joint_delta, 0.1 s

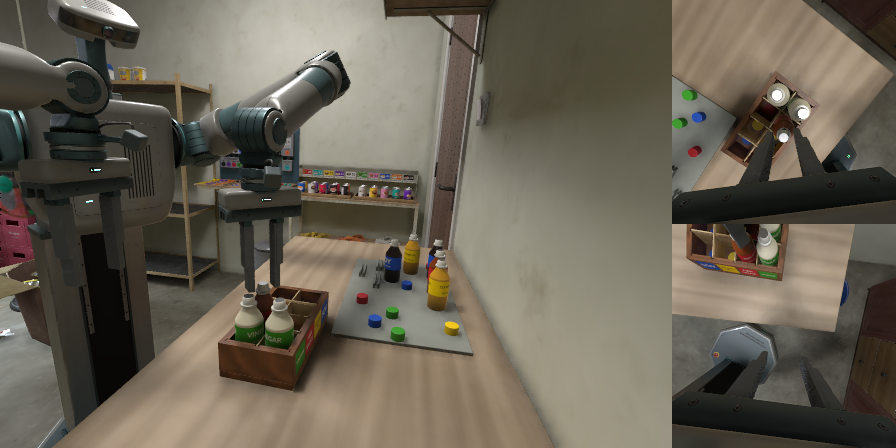R joints 105 40 -92 137 -77 87 -108, 410 -155 978, 0 0 -100, 40 -92 0, 60. L joints 116 17 -120 105 -69 64 55, 561 43 936, 0 0 -100, -37 -93 0, 35. Torso joints 646. Base. Camera 978 -325 1180, -56 79 -24, 81 59 4

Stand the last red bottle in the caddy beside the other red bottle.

R500500500500500500501500 L519521512495520526473500 B500500500
